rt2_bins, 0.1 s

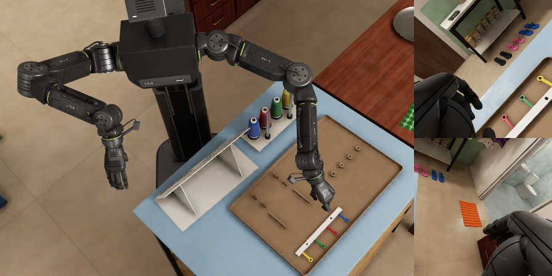R 534 -118 470, 0 0 -100, 100 0 0, 81, tips 13 -10 103, 18 89 104, 3 90 105, -11 90 102, -24 88 86. L 574 520 177, 0 -1 -100, -84 -54 1, 17, tips 14 -19 90, 14 -60 91, 5 -37 62, -8 -33 55, -18 -33 50. Base. Camera 1253 247 1763, -53 -6 -84, 5 99 -11

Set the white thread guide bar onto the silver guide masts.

0 128 128 128 128 128 128 0 128 128 128 128 128 128 128 128 128 128 128 128 128 128 128 135 130 126 128 128 134 202 128 128 128 128 128 128 128 128 128 128 128 128 128 128 128 128 128 128
